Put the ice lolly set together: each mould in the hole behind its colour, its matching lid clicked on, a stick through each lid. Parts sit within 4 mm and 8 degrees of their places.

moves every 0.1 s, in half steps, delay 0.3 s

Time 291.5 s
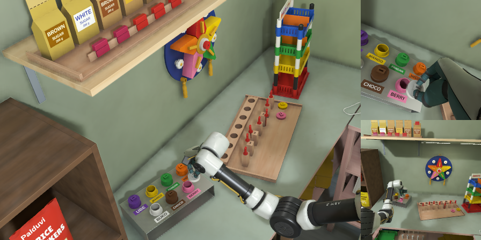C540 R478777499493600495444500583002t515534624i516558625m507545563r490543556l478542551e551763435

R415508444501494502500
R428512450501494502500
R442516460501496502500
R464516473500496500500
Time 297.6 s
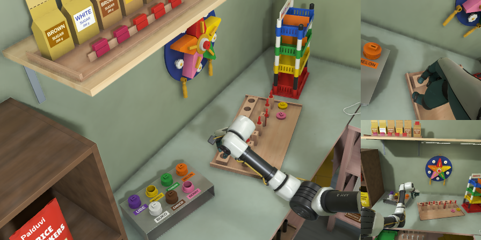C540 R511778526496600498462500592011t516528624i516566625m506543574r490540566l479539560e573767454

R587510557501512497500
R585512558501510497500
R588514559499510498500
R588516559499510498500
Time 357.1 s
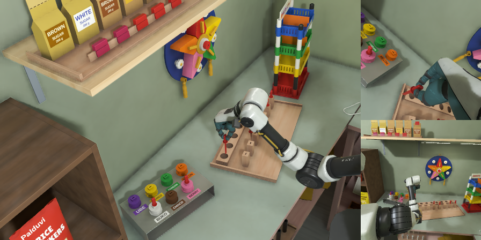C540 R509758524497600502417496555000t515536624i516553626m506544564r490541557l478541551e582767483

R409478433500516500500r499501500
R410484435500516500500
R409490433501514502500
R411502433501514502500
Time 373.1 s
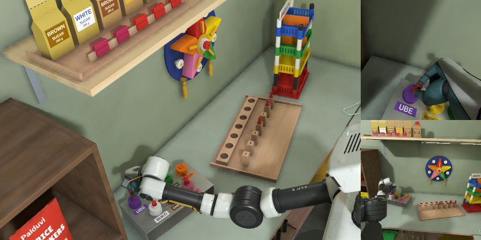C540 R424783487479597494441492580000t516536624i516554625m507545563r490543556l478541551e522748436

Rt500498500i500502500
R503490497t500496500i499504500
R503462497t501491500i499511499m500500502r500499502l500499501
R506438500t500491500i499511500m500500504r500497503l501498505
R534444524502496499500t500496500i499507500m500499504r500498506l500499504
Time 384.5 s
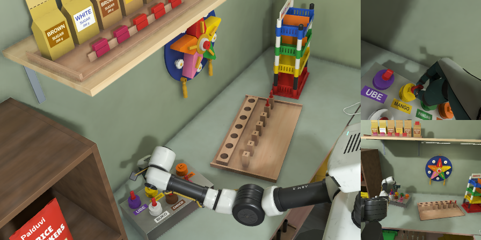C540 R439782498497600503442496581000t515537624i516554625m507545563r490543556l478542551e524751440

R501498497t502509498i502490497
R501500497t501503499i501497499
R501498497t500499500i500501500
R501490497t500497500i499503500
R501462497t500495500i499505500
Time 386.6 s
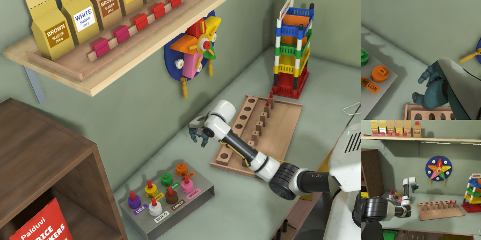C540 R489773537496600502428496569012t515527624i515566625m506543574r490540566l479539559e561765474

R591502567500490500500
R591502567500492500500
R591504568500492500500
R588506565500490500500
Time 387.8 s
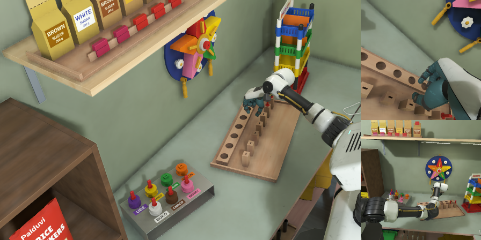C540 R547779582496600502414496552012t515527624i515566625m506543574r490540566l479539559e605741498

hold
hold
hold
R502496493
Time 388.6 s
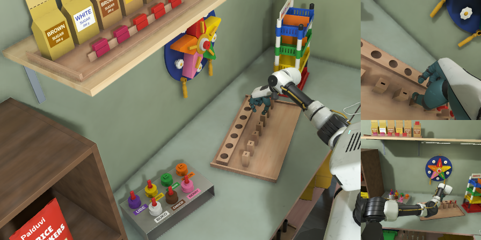C540 R552782586497600502413496550012t515527624i515566625m506543574r490540566l479539559e602739499

B498493502
B496485504
B494477505
B493471506
B492466507
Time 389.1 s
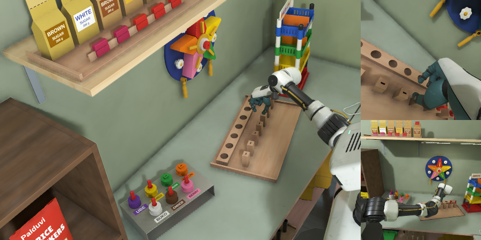C540 R552782586497600502413496550012t515527624i515566625m506543574r490540566l479539559e603739500

B491464508
B490463508
B491464508
B492466507
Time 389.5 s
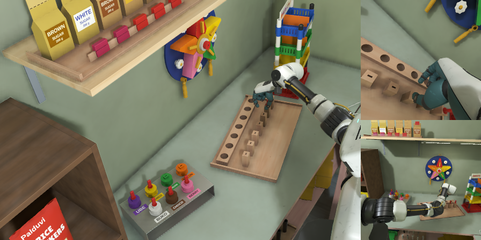C540 R557782596496600502413496548012t515527624i515566625m506543574r490540566l479539559e608739509

B492471506
B494477505
B496484504
B498492502
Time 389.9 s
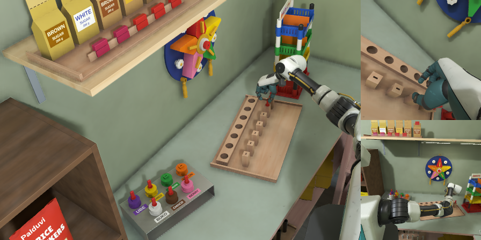C540 R562782607497600502411496546012t515527624i515566625m506543574r490540566l479539559e616739522

hold
hold
hold
hold
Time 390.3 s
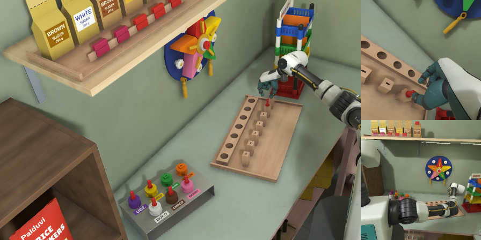C540 R565782613496600502411496545012t515527624i515566625m506543574r490540566l479539559e620740529

hold
hold
hold
hold
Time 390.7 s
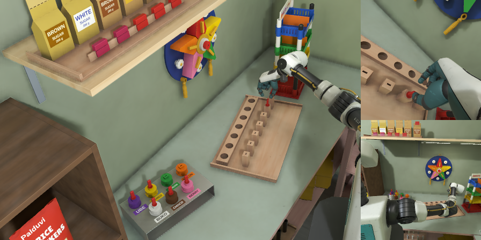C540 R564782612497600502411496545012t515527624i515566625m506543574r490540566l479539559e619739528

R506518498t500505500i500496500
R511542502
R509544501500498500500i500496500
R506528498t500504500i501495500
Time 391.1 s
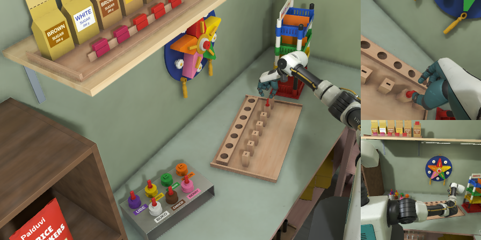C540 R564782613497600502411496545012t515527624i515566625m506543574r490540566l479539559e619739528

R500512496t500504500
Ri500495500
Rt500504500i500495500
Rt499504500i500495500
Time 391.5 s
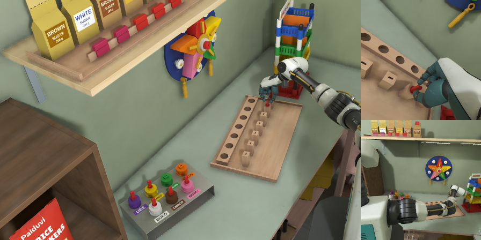C540 R566791614496600502410496544005t515532624i516561625m506543574r490540566l479539559e616741528

Rt500502500
Rt500504498i501495498r500500499
Rt501509496i502491496m501500497r500500497l500501498
R502490493t501513495i502488495l501500497
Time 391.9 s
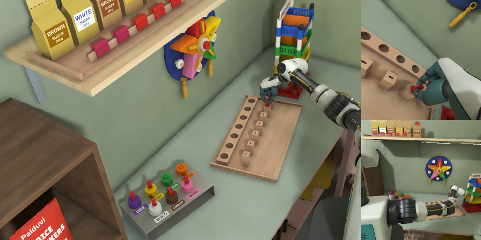C540 R566791614497600502410496544000t515536625i516556626m506543574r490540566l479539559e615741528

R502460493m500500497r500500497l501501497
R502426495m500500497r500500497l501501497
R502398495t502512496m500500497r500500497
R498390490500502500500m500500497r500500497l500500498
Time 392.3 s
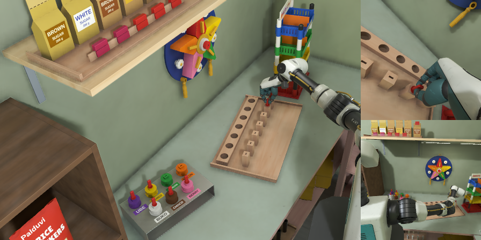C540 R566791614497600502410496544000t515537624i516555625m507543572r490540564l479539558e615741528

R474406471500504500500m500500497r500501497l500500498
R448432447500506500500
R431456429500508500500m500500497r500501498l500501498
R425470423500510500500
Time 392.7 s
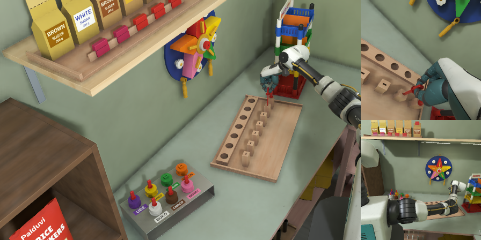C540 R566773613497600502411496545000t515537624i516555625m506543568r490540560l479540555e620736530

R420480423498510501500m500501497r500501498l500501498
R418484424498508501500
R419486425500508500500
R420488423500508500500m500501499r499501499
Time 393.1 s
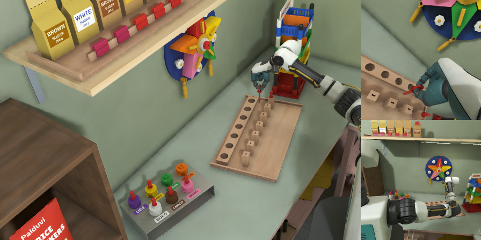C540 R552762601497600503413496550000t515537624i516555625m507544565r490541558l478541552e624738529

R420490421500508500500
R420492423500508500500
R420492423500508500500
R420494423500508500500
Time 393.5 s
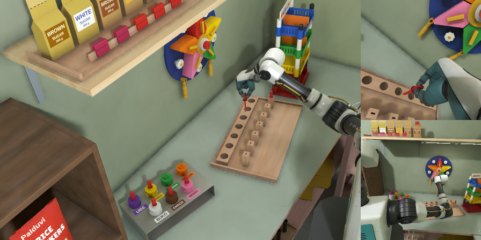C540 R535760585497600502417496555000t515537624i516555625m507545563r490542556l478541551e612748524

R420494423500508500500
R423496424500510500500
R420496423500510500500
R420496423500508500500
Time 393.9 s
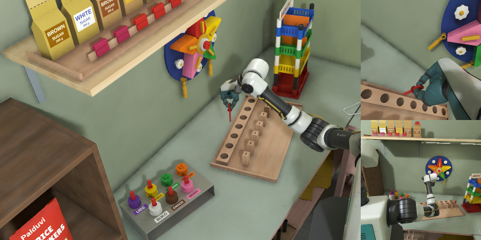C540 R518759569497600502420496560000t515537624i516555625m507545563r490542556l478541551e590758514

R423496424500508500500
R423498424500508500500
R423500424502508499500
R420502423502508499500
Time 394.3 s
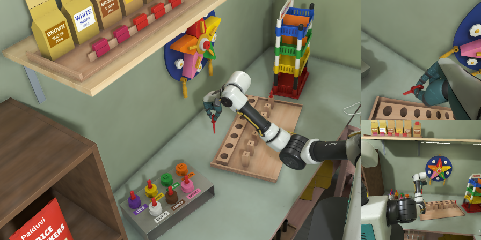C540 R500759553497600502425496566000t515537624i516555625m507545563r490542556l478541551e569761498

R420502423500510500500
R420502423501510502500
R421504425501508502500
R423506424500508500500
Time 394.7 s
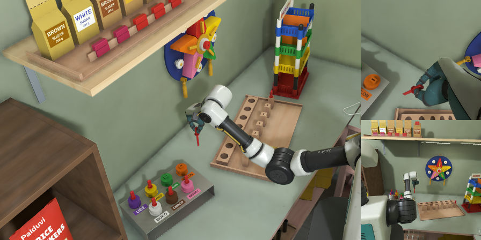C540 R483760537498600503429497570000t515537624i516555625m507545563r490542556l478541551e554758481

R429508430500508500500
R436512436501506502500
R449516449501506502500t503512496r500501500
R462518461500506500500
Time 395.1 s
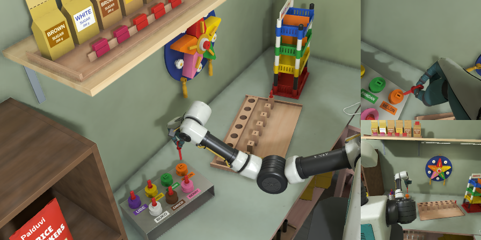C540 R466761521498600502434497575000t515537624i516555625m507545563r490542556l478541551e545751468

R479512478
hold
R501496497
hold
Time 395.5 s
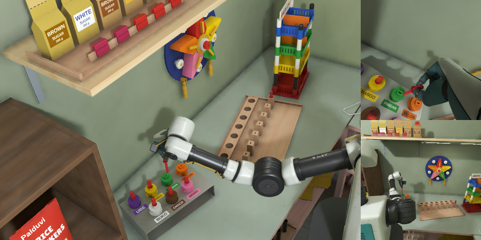C540 R454765511498600503437497578000t516537624i516555625m507545563r490543556l478541551e540744461

hold
hold
R501498497
R502498499
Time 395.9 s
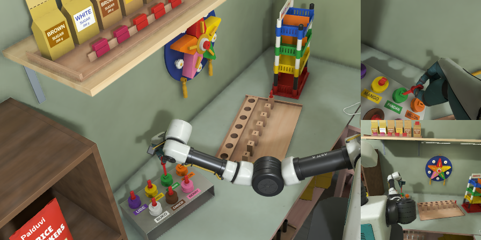C540 R453766510498600502438497578000t516537624i516555625m507545563r490543556l478541551e540744460

hold
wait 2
R499500498501500502500
R500504500499502503500
R502506499
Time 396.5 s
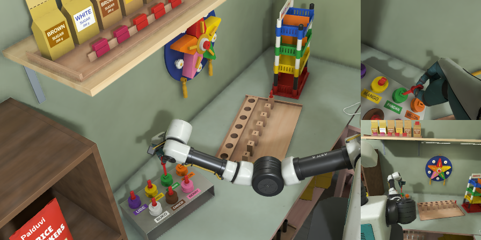C540 R453766510498600502438497578000t516537624i516555625m507545563r490543556l478541551e540744461

R501506497
R500508496
R500510496
hold
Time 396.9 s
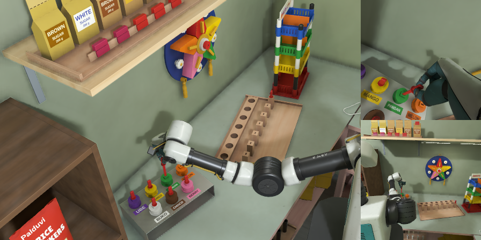C540 R453767510497600502438497579000t516537624i516555625m507545563r490543556l478541551e540744461

hold
hold
hold
hold
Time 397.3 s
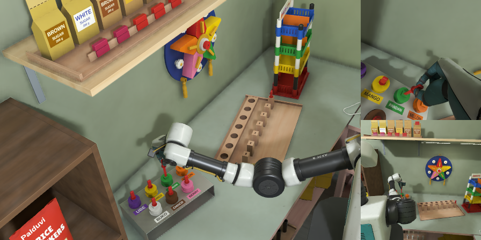C540 R453770510497600502438497579000t516537624i516555625m507545563r490543556l478541551e541745461

R503524497500504500500
R503552497500508500500
R503558497
R502540499
R502526499
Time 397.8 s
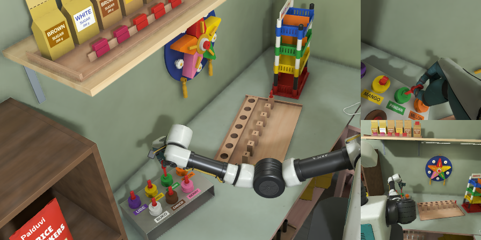C540 R453773510497600502440497580000t516537624i516555625m507545563r490543556l478541551e541746460

R501516497
hold
hold
hold
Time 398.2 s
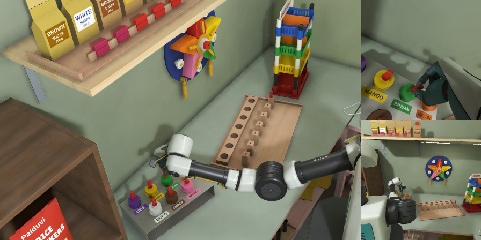C540 R453782510497600502441497581000t516537624i516555625m507545563r490543556l478541551e543749460

R501498497t501506498i501494498
R501500497t500501500i500499500
Rt500498500i500502500
R503490497t500496500i499504500
R503464497t500492500i499510500m500500502r500499502l500499501
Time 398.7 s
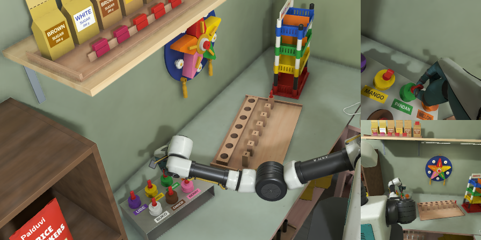C540 R453783510497600502441497581000t516537624i516555625m507545563r490543556l478541551e543749460

R505438502t500492500m500498507r500500504l501497503
R531444527504496499500t499495500m500499504r500499504l501498505
R561468556505494496500m500499506r500497504
R578486571507492495500m500500505r500498504
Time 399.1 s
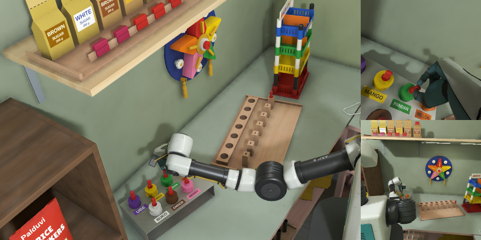C540 R453779510497600502441497581008t516531624i515562625m507545564r490543557l478541551e543749460

R576490574507490495500m500500505r500499504l500500502
R578494573507490495500m500500503
R576496572505490496500r500500502l500500502
R576496572504490494500m499500501r500500502
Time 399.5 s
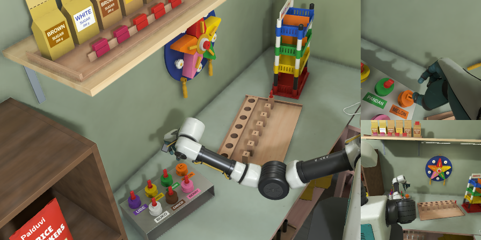C540 R466773522499600506437495578013t515527624i515566626m507544571r490540563l479539556e546754465

R578496573506490493500l501500502
R578496571507492495500
R578498571507492495500m500500501
R576498572507490495500
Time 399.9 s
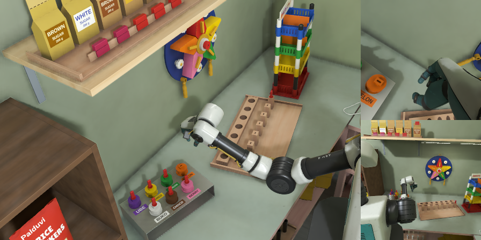C540 R482773539502600510431494572013t515527624i515566626m506544574r490540565l478539558e555762476

R576498572507490495500
R578498573505492496500
R578498573505492496500
R578500571507490495500
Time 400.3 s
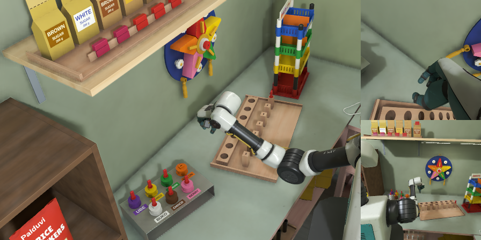C540 R499773555504599515426493567013t515527624i515566626m506543574r490540566l479539559e568766489

R578500571506490493500
R578500573506490493500
R576500572505492496500
R578502571505492496500
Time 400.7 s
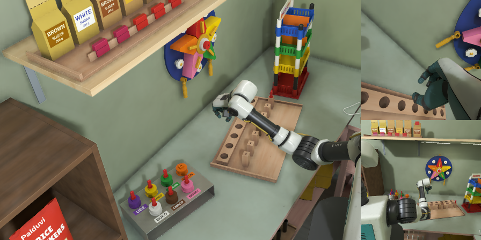C540 R515774572507598519421493562013t515527624i515566626m506543574r490540566l479539559e584766503

R578502571507490495500
R578502571507490495500
R576502572508492497500
R576504572508492497500
